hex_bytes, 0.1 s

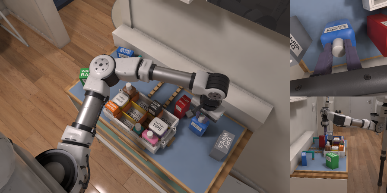R 200 771 353, 0 100 0, -73 0 69, 22. Base. Camera 908, -2 86 51, 100 3 0

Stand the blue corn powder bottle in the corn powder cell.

8017FF7BE800800800D7E800800800
